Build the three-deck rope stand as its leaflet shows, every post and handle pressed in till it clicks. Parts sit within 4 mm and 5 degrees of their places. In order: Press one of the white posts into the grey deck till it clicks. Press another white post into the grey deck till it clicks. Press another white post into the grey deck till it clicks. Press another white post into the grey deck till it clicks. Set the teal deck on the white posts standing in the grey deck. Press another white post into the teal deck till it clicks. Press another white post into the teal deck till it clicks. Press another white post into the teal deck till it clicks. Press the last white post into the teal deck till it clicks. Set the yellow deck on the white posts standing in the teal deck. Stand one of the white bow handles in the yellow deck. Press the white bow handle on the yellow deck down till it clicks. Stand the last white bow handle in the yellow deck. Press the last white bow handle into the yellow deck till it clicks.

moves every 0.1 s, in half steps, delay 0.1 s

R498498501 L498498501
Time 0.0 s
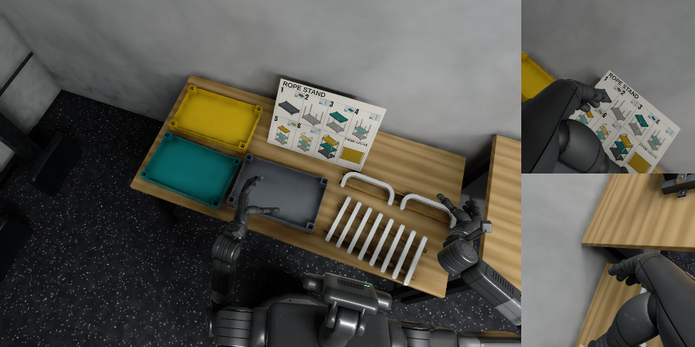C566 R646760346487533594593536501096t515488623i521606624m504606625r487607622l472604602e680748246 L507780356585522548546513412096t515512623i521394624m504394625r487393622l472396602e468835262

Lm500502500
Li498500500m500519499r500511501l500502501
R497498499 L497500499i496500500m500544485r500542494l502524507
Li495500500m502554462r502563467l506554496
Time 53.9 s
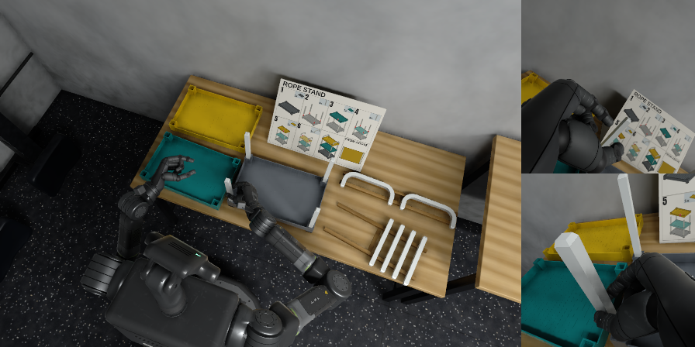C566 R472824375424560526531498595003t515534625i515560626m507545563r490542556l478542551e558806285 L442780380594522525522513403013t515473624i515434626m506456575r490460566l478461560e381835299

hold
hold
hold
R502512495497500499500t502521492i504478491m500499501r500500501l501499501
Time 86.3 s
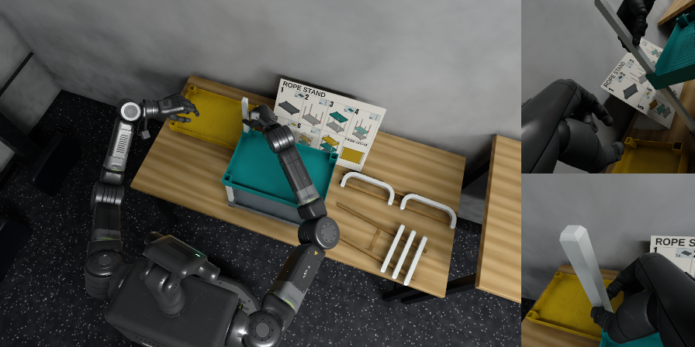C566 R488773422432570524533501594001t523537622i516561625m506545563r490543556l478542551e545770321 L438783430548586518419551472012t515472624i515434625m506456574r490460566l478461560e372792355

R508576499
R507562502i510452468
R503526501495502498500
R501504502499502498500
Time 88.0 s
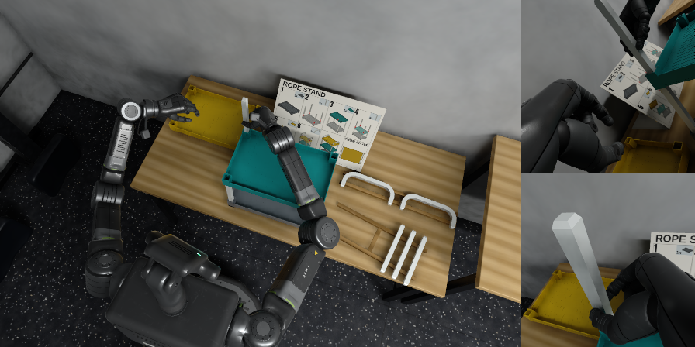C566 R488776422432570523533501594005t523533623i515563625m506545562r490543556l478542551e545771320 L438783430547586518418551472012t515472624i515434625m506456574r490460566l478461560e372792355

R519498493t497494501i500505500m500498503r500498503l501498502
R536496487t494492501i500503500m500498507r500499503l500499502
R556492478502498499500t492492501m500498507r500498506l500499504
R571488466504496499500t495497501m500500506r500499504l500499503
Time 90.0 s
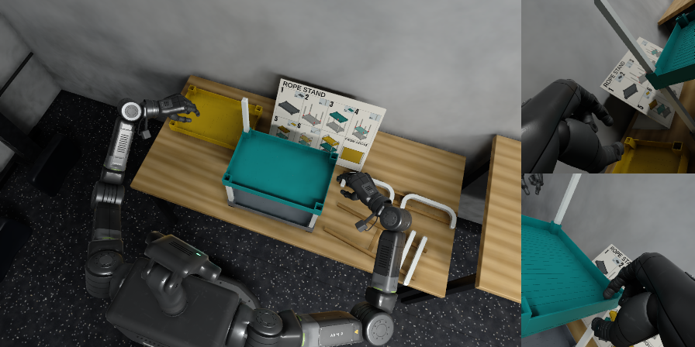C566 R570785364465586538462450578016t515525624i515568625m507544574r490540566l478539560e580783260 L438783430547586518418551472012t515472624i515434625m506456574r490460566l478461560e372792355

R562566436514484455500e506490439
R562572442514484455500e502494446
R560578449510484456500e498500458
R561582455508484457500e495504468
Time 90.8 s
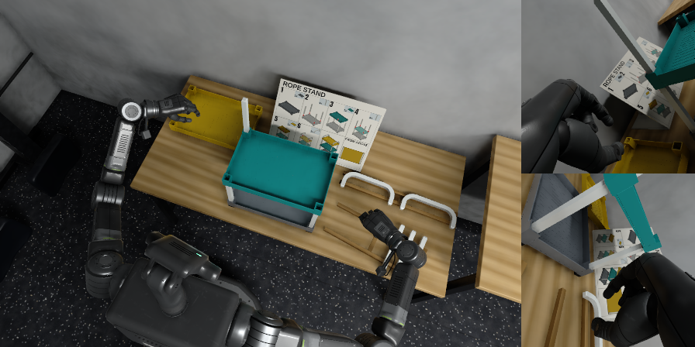C566 R597817344509587548423475559016t515525624i515568625m507544574r490540566l478539560e580783240 L438783430547586518418550472012t515472624i515434625m506456574r490460566l478461560e372792355

R555582470503486461500
R550574474503486465500
R536554481501490474500
R521534488500494483500
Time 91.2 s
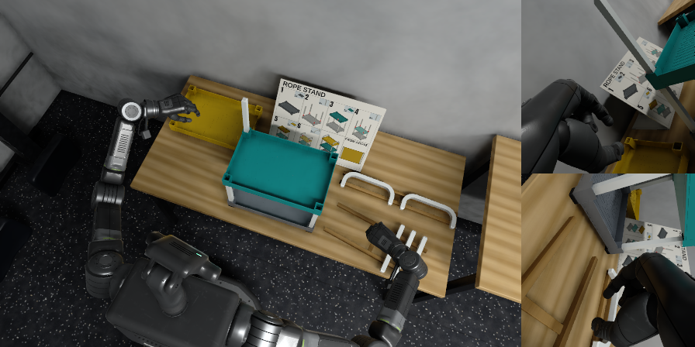C566 R609833339526582552414495550016t515525624i515568625m507544574r490540566l478539560e578787239 L438783430547586518418550472012t515472624i515434625m506456574r490460566l478461560e372792355

R508512493500498489500
R501502497
hold
hold
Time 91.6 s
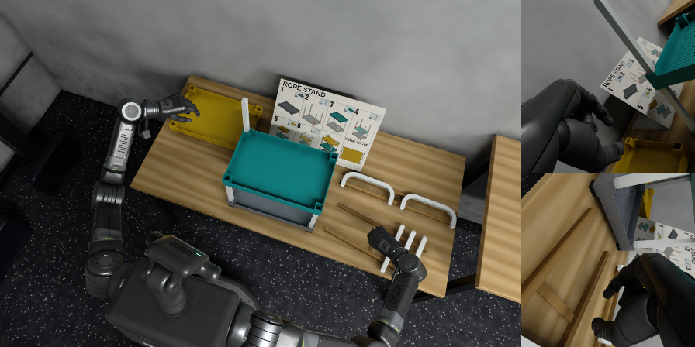C566 R611837337530580552413500549016t515525624i515568625m507544574r490540566l478539560e578789239 L438783430547586518418551472012t515472624i515434625m506456574r490460566l478461560e372792355

hold
R497496499
B500499500
B500491500
B501476499
B501464499
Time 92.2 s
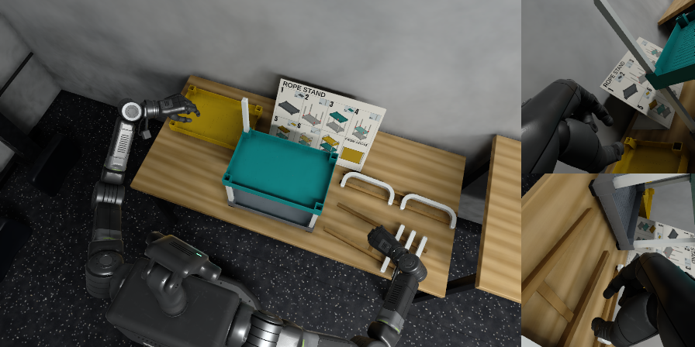C566 R612836337530580552413501549016t515525624i515568625m507544574r490540566l478539560e579789239 L439784430548586518419551472012t515472624i515434625m506456574r490460566l478461560e373792355

B501460498
B501467498
B501481499
hold
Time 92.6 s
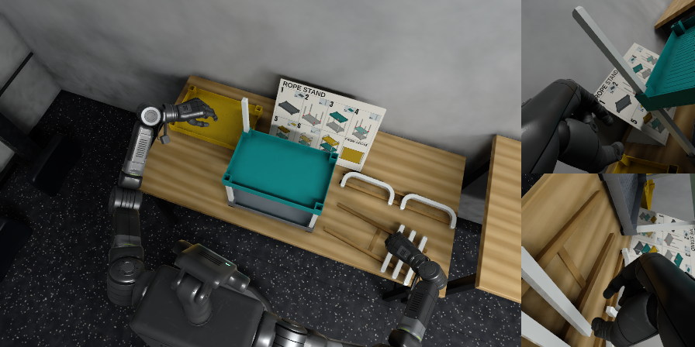C566 R628837332530580552413500550016t515525624i515568625m507544574r490540566l478539560e593789234 L457783425547587518418550473012t515472624i515434625m506456574r490460566l478461560e388792351

hold
R496494499500500500500
hold
hold
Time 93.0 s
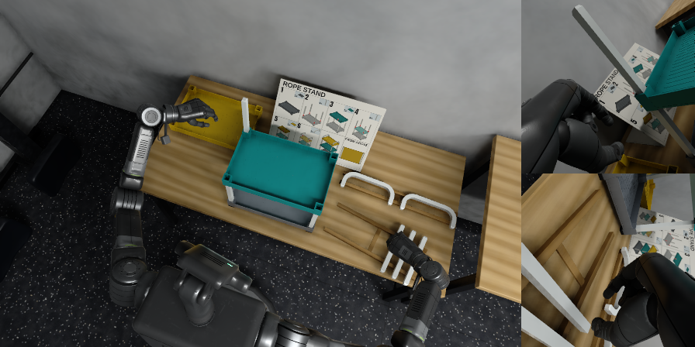C566 R627836332530580552413501549016t515525624i515568625m507544574r490540566l478539560e594789234 L455784426548586517419551472012t515472624i515434625m506456574r490460566l478461560e389792350

hold
hold
hold
hold
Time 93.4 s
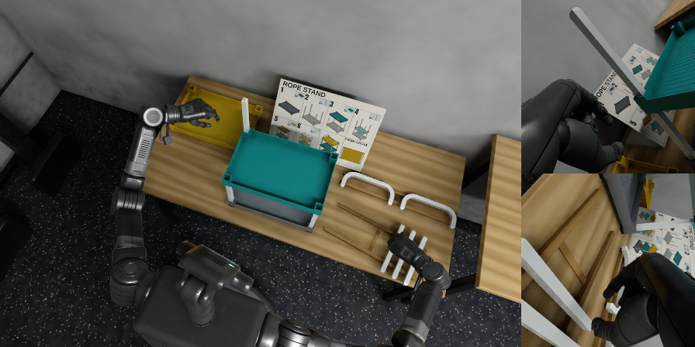C566 R629837332530580552413500549016t515525624i515568625m507544574r490540566l478539560e594789234 L456783425547586517418550472012t515472624i515434625m506456574r490460566l478461560e389792351

hold
R497508499
R497522499
R496542499
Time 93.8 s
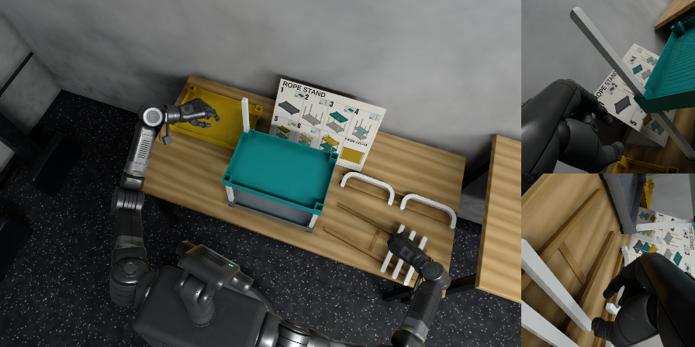C566 R628837332530580552413500549016t515525624i515568625m507544574r490540566l478539560e594789234 L456783425547586517418550472012t515472624i515434625m506456574r490460566l478461560e389792351

R496556499
R496556499
R497548499t500503500i500497500
R497534499t500505500i500495500
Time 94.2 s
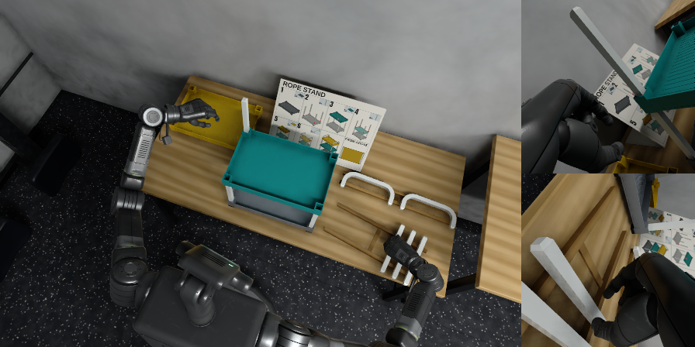C566 R628848332530580552413500549016t515525624i515568625m507544574r490540566l478539560e592795236 L456783425547586517418550472012t515472624i515434625m506456574r490460566l478461560e389792350

R497520499t500505500i500495500
R499506498t500505500i500495500
Rt500504500i500495500
Rt500504500i501495500
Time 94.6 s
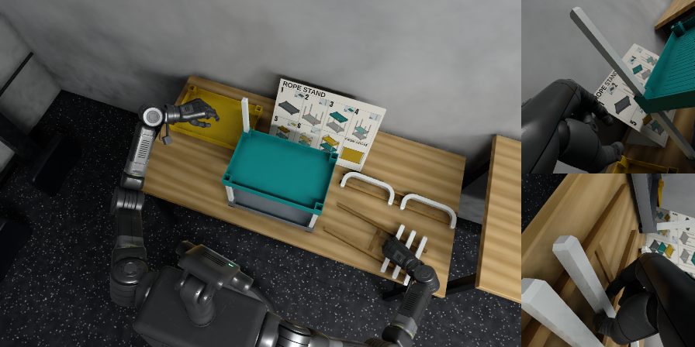C566 R628853332530580552413500549007t515531624i516562626m507544574r490540566l478539560e591798238 L456783425547586517418550472012t515472624i515434625m506456574r490460566l478461560e389792350

Rt500501500i500498500
Rt500505498i501495498m500500499l500500499
R497494499t500510497i501491497m500500497r500500497l501500497
R497482499t501512496i502489496
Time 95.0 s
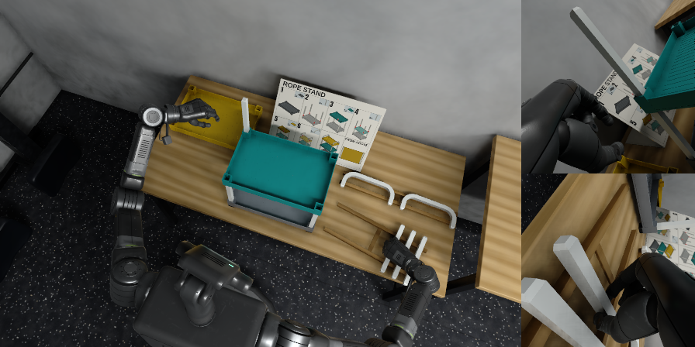C566 R628853332530580552413500549004t515532624i516560626m507544574r490540566l478539559e591798238 L456783425547586517418550472012t515472624i515434625m506456574r490460566l478461560e389792350

R498464501m500500497r500500497l501501497
R498446501i502489496m500500497r500500497l501500497
R494434506499504503500m500500497r500500497l500500498
R481428530496512512500m500500497r500500497l500500498e517468507
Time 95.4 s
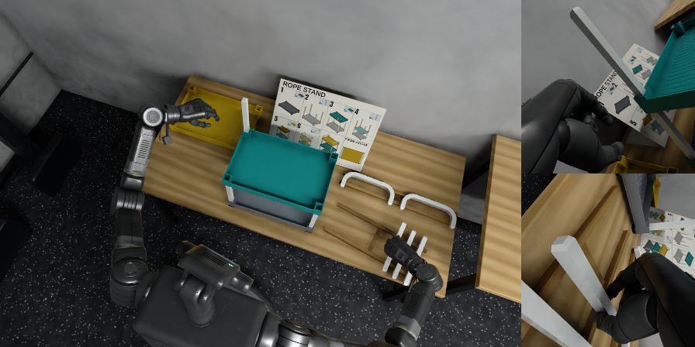C566 R628846332530580552413500550003t515533624i516559625m507544569r490540561l479540555e592795236 L456783425547586517418550472012t515472624i515434625m506456574r490460566l478461560e389792350

R469424556493520524500
R461426569490524531500m500500497r500501497l500501498
R456430573491524533500
R454430574491526533500m500500497l500501498
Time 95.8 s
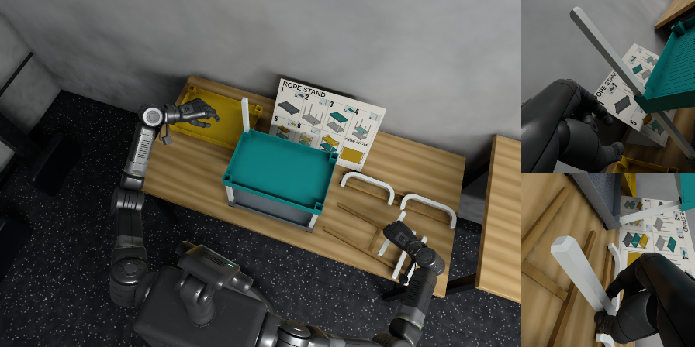C566 R621832343522587544422489562003t515533624i516559625m507544566r491540558l479540553e595790241 L456783425547586517418550472012t515472624i515434625m506456574r490460566l478461560e389792350

R455430571489526534500t502511497m500500497r499501499
R453428572489526534500
R450426573489528536500
R447422572489528536500m500501500r500502499l500501499
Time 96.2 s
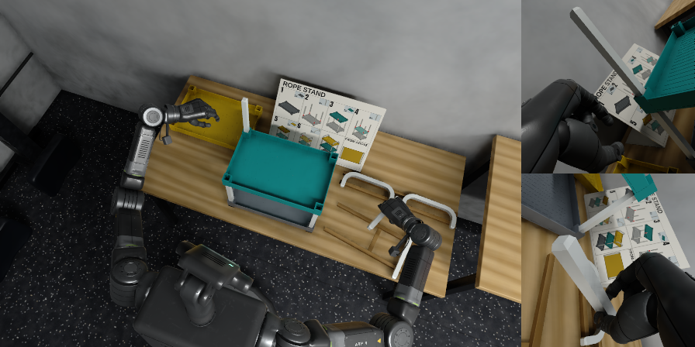C566 R612818358508594534439478576004t516533624i516559625m507544563r490541557l478541552e595789254 L456783425547586517418550472012t515472624i515434625m506456574r490460566l478461560e389792350

R444418571488528538500
R442414569487528541500
R442414565488530543500
R442414559486530545500
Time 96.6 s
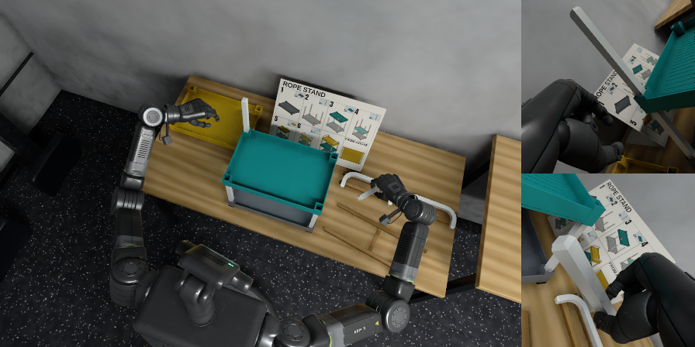C566 R600802373487596525462472588004t516533624i516559625m507545563r490543556l478542551e594785269 L456783425547586517418550472012t515472624i515434625m506456574r490460566l478461560e389792350

R444416552486530550500
R444418545486530550500
R446418540485530552500e488472543
R445418536486528550500
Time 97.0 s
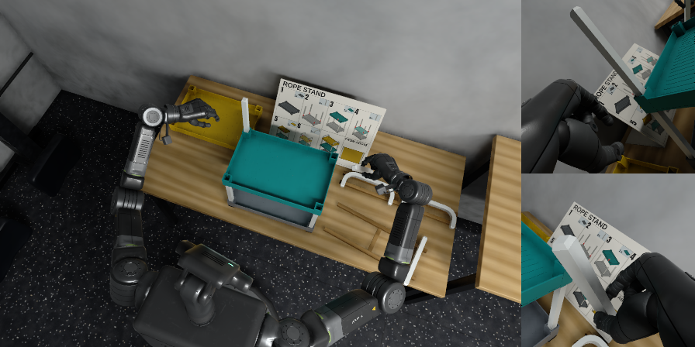C566 R587785383460589521492473596004t516533624i516559625m507545563r490543556l478542551e590780281 L456783425547586517418550472012t515472624i515434625m506456574r490460566l478461560e389792350

R445420536485528548500
R442420535486526545500
R442424533486524543500
R447438529488522538500
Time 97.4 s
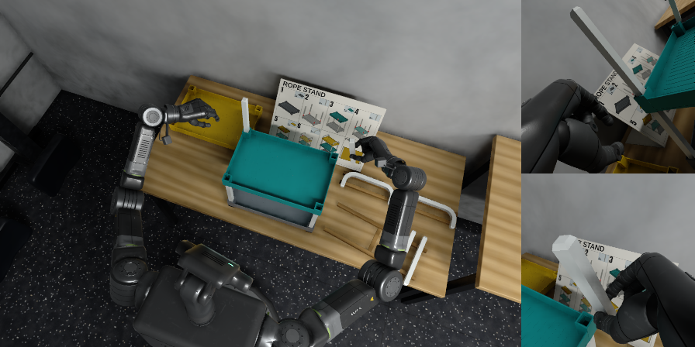C566 R575768391436573523518485597004t516533624i516559625m507545563r490543556l478542551e588775289 L456783425547586517418551472012t515472624i515434625m506456574r490460566l478461560e389792350

R456456524490520531500
R469480515493514522500
R483500506496508512500
R492510501498502507500
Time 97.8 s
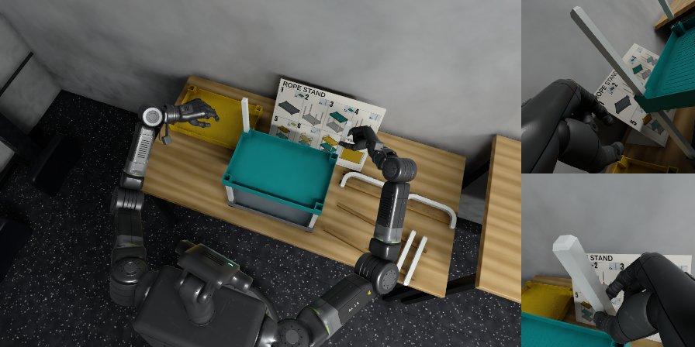C566 R567760396426561527531497595004t516533624i516559625m507545563r490543556l478542551e585773293 L456783425547586517418551472012t515472624i515434625m506456574r490460566l478461560e389792350

R496508499
hold
hold
hold
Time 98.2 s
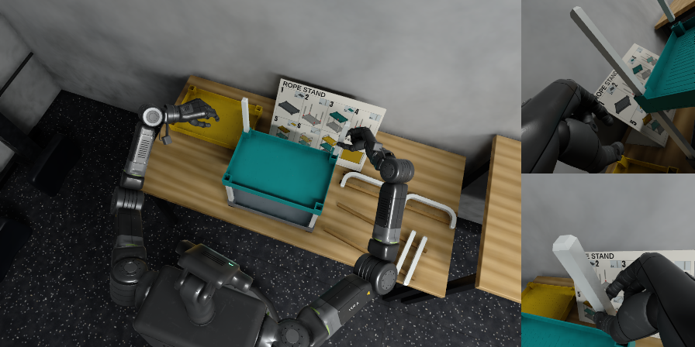C566 R566762397424560526531498595004t516533624i516559625m507545563r490543556l478542551e585774293 L456783425547586517418551472012t515472624i515434625m506456574r490460566l478461560e389792350

R499500498500502500500
R500504500498502501500
R500510500496502501500
R501514502496502499500
R500518500496502499500
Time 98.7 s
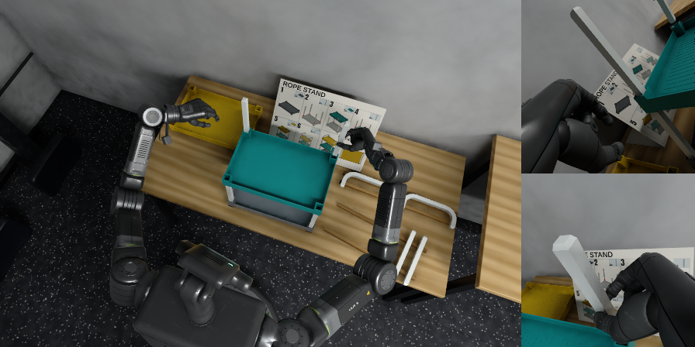C566 R566764397424560526533499595004t516533624i516559625m507545563r490543556l478542551e585775293 L456783425547586517418551472012t515472624i515434625m506456574r490460566l478461560e389792350

R500518500
R499522498
R499524498
R499522498
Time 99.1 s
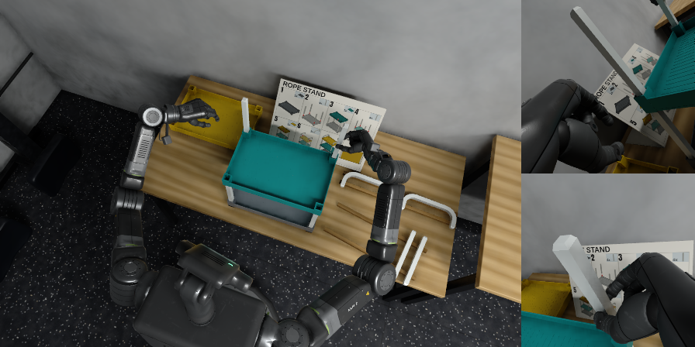C566 R566768397425561526533501594004t516533624i516559625m507545563r490543556l478542551e584776293 L456783425547586517418551472012t515472624i515434625m506456574r490460566l478461560e389792350

R499516498
hold
hold
hold
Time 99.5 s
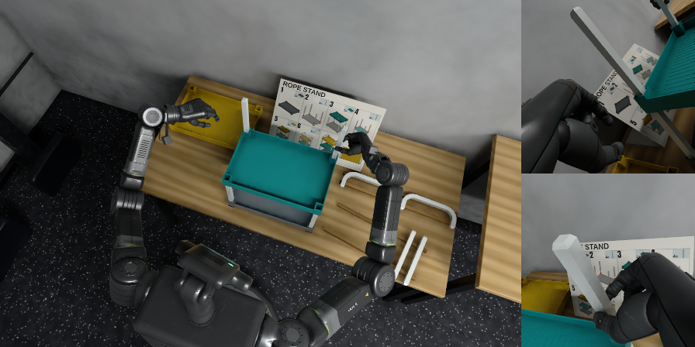C566 R566771397425560526533501594004t516533624i516559625m507545563r490543556l478542551e584779292 L456783425547586517418551472012t515472624i515434625m506456574r490460566l478461560e389792350

R501516497498500501500t502516495i502486495l500500501
R501532496494500500500t503528488i504474488m500500501r500500501l501499501
R501548496491500499500t504539480i507464479
R499558498489500498500i507463478e500512494
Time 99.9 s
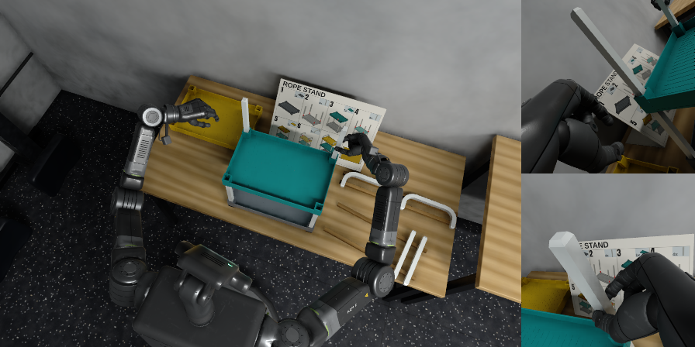C566 R566773397424560526533502594002t519534624i517559625m507545563r490543557l478541552e584779292 L456783425548586518418551472012t515472624i515434625m506456574r490460566l478461560e389792350

R500560500m500500499r500500499
Rl500501499
R498528501495500498500
R496510501499500498500
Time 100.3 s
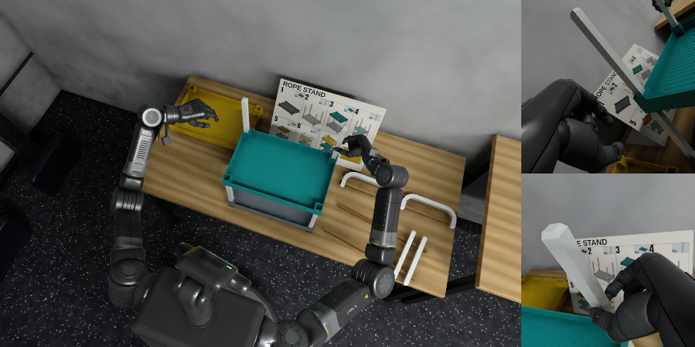C566 R566774397424560526533502594002t524535623i517559625m507545563r490543556l478542551e584779291 L456783425548586517418551472012t515472624i515434625m506456574r490460566l478461560e390792350

R496506501
hold
hold
hold
